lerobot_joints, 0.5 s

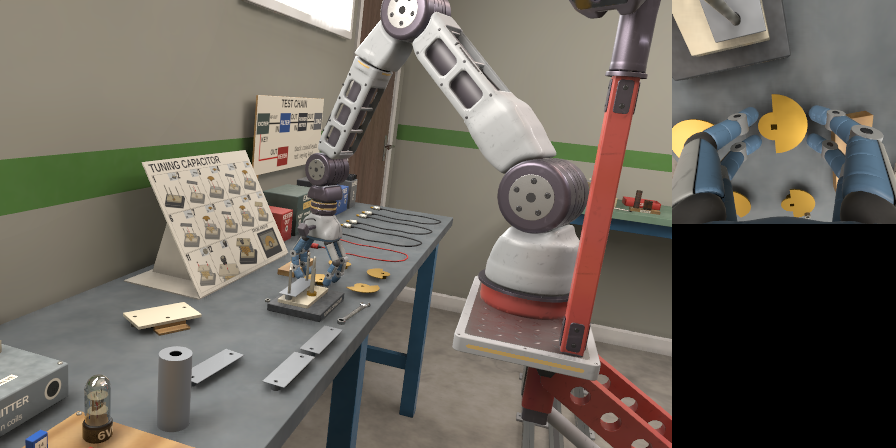R joints 19 40 117 0 23 -9, 703 -162 20, 0 0 -100, 98 -18 0, 56, tips 18 -36 146, 18 36 146, -18 35 146, -18 -36 146. Torso joints 482. Base. Camera 281 1070 442, 29 -93 -22, -94 -32 9
{"j1.pos": 19.4, "j2.pos": 39.7, "j3.pos": 117.4, "j4.pos": 0.0, "j5.pos": 22.6, "j6.pos": -9.2, "grip.pos": 44, "thumb_x.pos": 18.4, "thumb_y.pos": -35.8, "thumb_z.pos": 146.5, "index_x.pos": 18.4, "index_y.pos": 36.0, "index_z.pos": 146.3, "middle_x.pos": -18.4, "middle_y.pos": 35.4, "middle_z.pos": 146.4, "ring_x.pos": -18.4, "ring_y.pos": -35.8, "ring_z.pos": 146.1, "t1.pos": 481.6, "forward.pos": 0.0, "left.pos": 0.0, "turn_left.pos": 0.0}

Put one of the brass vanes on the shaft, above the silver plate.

{"j1.pos": 19.4, "j2.pos": 40.2, "j3.pos": 117.4, "j4.pos": 0.0, "j5.pos": 22.0, "j6.pos": -9.1, "grip.pos": 34, "thumb_x.pos": 18.4, "thumb_y.pos": -27.6, "thumb_z.pos": 146.5, "index_x.pos": 18.4, "index_y.pos": 27.9, "index_z.pos": 146.3, "middle_x.pos": -18.4, "middle_y.pos": 27.3, "middle_z.pos": 146.3, "ring_x.pos": -18.4, "ring_y.pos": -27.8, "ring_z.pos": 146.1, "t1.pos": 481.6, "forward.pos": 0.0, "left.pos": -0.1, "turn_left.pos": 0.0}
